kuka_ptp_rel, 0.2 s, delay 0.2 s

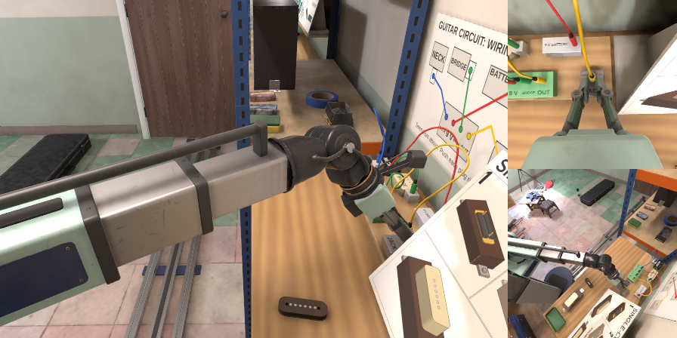R joints 81 91 102 105 -23 -57 37, 105 -797 72, -23 -61 -76, -93 35 0, 10. Torso joints 642. Base. Camera -258 -369 510, 79 -30 -53, -36 -93 -1

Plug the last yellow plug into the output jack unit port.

GRIP(0.0)
